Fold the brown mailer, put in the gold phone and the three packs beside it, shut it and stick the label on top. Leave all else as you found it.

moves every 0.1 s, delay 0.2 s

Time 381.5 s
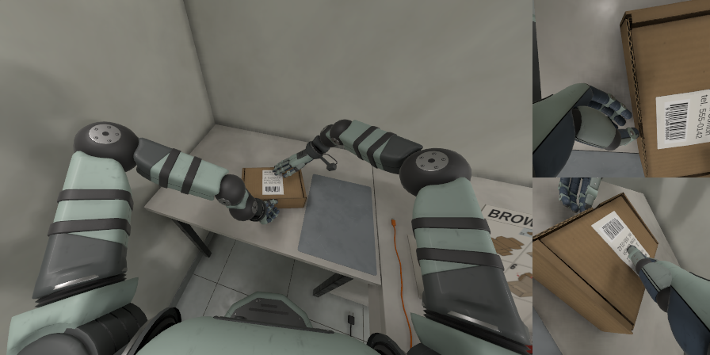C550 R530630361507600502400507505025t547587562i522620582m500628586r485622582e574557300 L507634330567537564527407526013t511473605i517448605m503448605r489448602e432550310 E506550

R499508474i501501499m507490511 Lt504500500
R500507474i501501499m509490511 Lt505500500
R501507474i501502498m510490511r502500500
R501507474i501501499m512489512 Lt506500500
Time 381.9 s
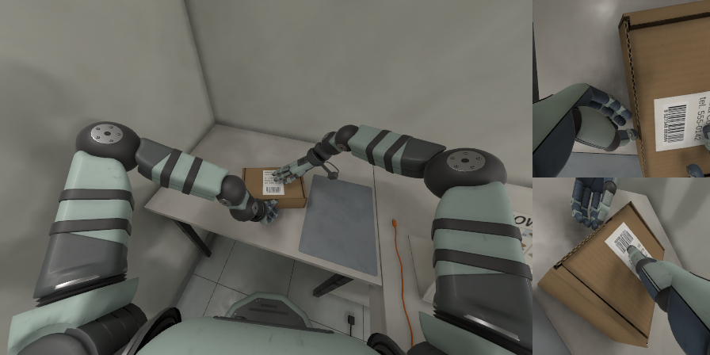C550 R530631353508600502401508507026t547587562i522621581m492630583r483622582e581554296 L507634330567537564527407525013t510473604i517448605m503448605r489448602e432550310 E506550

R501507474i500501498m512488513r502500500
R501507474m513487514 Lt506500500
R501506474i500501499m513487514r502500500 Lt506500500
R501506476m513486514r501500500 Lt507500500
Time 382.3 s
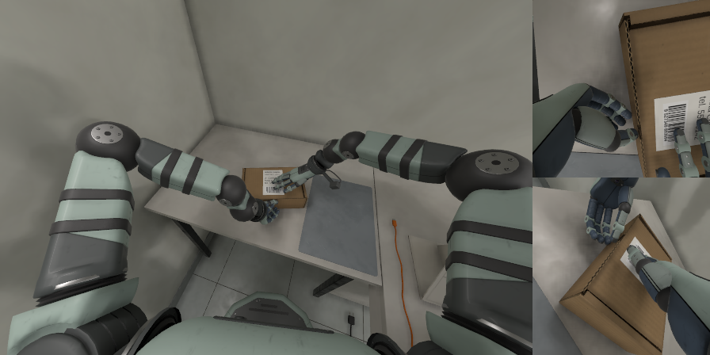C550 R529631344508600502401508507026t547587562i523622580m495630583r485622582e587552293 L507634330567537564527407525013t511473604i517448605m503448605r489448602e432550310 E506550

R502507483m512486513r500499500
Rm512486513r499500500
R502507494m513486513r499500500
Lt507501501
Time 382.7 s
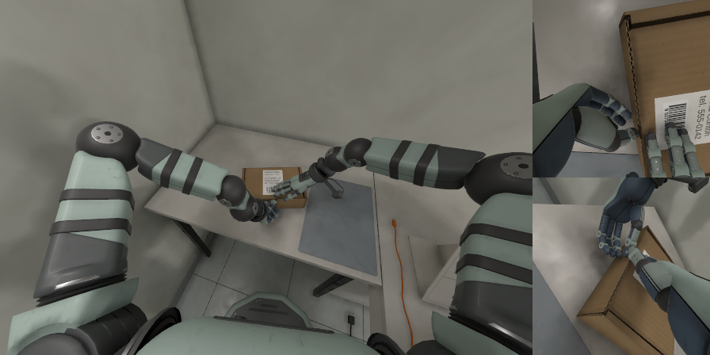C550 R529631337508600502401508507026t547587562i523622580m499630585r486622582e591550290 L507634330567537564527407525013t512473604i517448605m503448605r489448602e432550310 E506550

Rm514485513
Rm513485513
Rm512485513
R501507493m511485513
